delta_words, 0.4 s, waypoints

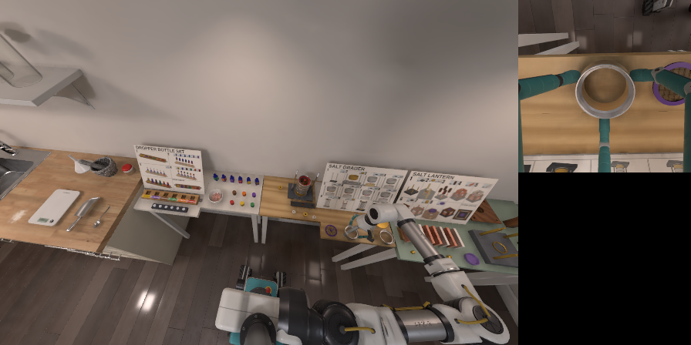R 514 993 277, 0 100 1, -78 0 62, 71, tips 0 -41 199, 37 21 199, -36 20 199. Base. Camera 1879, -1 82 57, 100 1 0

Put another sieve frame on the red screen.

R left 34 up 49 away 24 ccw 1 close 15t500512498i485490497m515492497 B500500500
